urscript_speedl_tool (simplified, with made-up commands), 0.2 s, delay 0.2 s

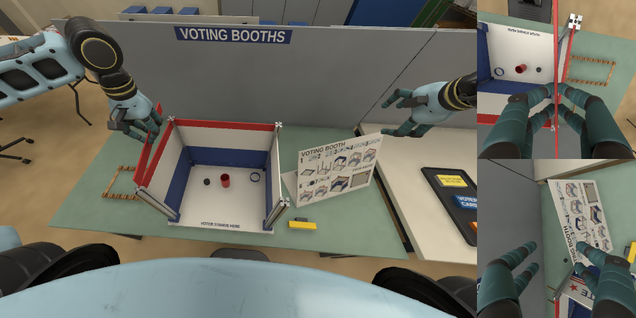R 425 299 335, 11 85 52, -6 52 -85, 56, tips 19 -37 131, 19 36 131, -19 36 131, -19 -36 131. L -255 338 309, -5 100 0, -100 -5 -6, 0, tips 19 6 130, 19 -7 131, -19 -6 131, -19 7 130. Base. Camera 778, 0 83 56, 100 0 0

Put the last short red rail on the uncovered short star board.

right: speedl(in_tool([0.002, 0.000, 0.001, 0.00, 0.00, 0.00]), a=5)
right: rq_move(125)
right: set_thumb([0.000, 0.000, 0.000])
right: set_index([0.000, 0.000, 0.000])
right: set_middle([0.000, 0.000, 0.000])
right: set_ring([0.000, 0.000, 0.000])
left: speedl(in_tool([0.114, -0.265, -0.056, 0.02, -0.05, -0.19]), a=5)
left: rq_move(255)
left: set_thumb([0.000, 0.000, 0.000])
left: set_index([0.000, 0.000, 0.000])
left: set_middle([0.000, 0.000, 0.000])
left: set_ring([0.000, 0.000, 0.000])
set_base([0.000, 0.000, 0.00])
